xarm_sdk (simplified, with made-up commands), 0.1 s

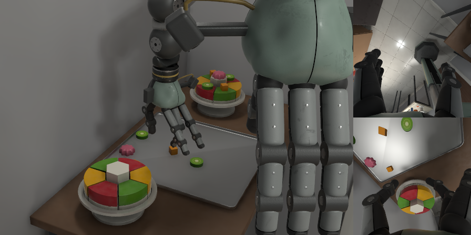R 489 -314 147, 1 1 -100, -64 77 0, 60, tips 0 -40 145, 23 103 129, 0 38 146, -23 102 130. L 430 358 515, 0 0 -100, 0 -100 0, 126, tips 0 76 145, 23 -74 147, 0 -74 147, -23 -74 147. Base. Camera 542 699 741, -7 -88 -47, -100 6 4
right.set_servo_cartesian([489.5, -314.4, 147.0, 179.7, 0.7, -140.6])
right.set_gripper_position(404)
right.move_thumb(0.0, -39.6, 144.9)
right.move_index(23.0, 103.0, 128.8)
right.move_middle(0.0, 38.0, 146.5)
right.move_ring(-23.0, 101.8, 129.6)
left.set_servo_cartesian([429.5, 357.6, 515.5, 180.0, 0.1, 0.0])
left.set_gripper_position(850)
left.move_thumb(0.0, 75.7, 144.9)
left.move_index(23.0, -74.1, 146.5)
left.move_middle(0.0, -74.1, 146.5)
left.move_ring(-23.0, -74.1, 146.5)
base.move(0.0, 0.0, 0.0)

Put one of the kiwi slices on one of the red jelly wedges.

right.set_servo_cartesian([445.7, -352.6, 138.1, 179.6, 0.2, -137.6])
right.set_gripper_position(401)
right.move_thumb(0.0, -39.3, 144.9)
right.move_index(23.0, 103.0, 129.3)
right.move_middle(0.0, 37.7, 146.5)
right.move_ring(-23.0, 102.1, 129.1)
left.set_servo_cartesian([429.9, 358.1, 515.2, 180.0, 0.1, 0.0])
base.move(0.0, -0.1, 0.0)
